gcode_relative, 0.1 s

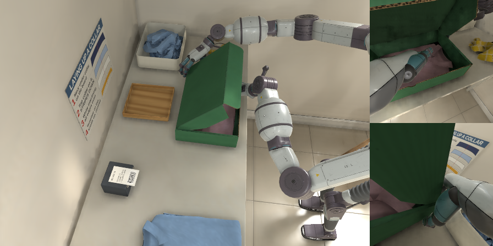R 917 -390 68, 26 23 -94, 69 63 34, 80, tips 21 7 153, 30 108 154, 6 108 154. L 644 -243 76, -16 -40 -90, -99 6 15, 33, tips 72 -128 92, 37 -174 124, 6 -190 125. Base. Camera 787 871 1290, 8 -60 -80, -99 -13 0

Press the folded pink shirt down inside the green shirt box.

T1 G91 G1 X0.0 Y0.0 Z0.0 A0.0 B0.0 C0.0 S80.7
T2 G91 G1 X3.9 Y0.4 Z-8.0 A0.0 B0.0 C0.0 S33.6
